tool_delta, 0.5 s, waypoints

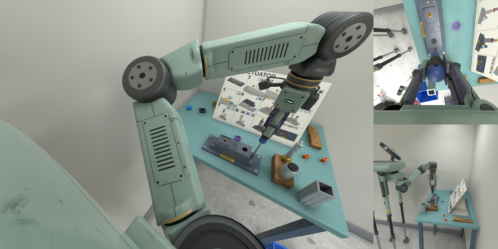R 271 282 287, -1 100 0, 66 0 75, 31. Base. Camera 486, 0 68 73, 100 0 0

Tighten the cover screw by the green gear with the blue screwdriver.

R500500504500499555469 B500500500
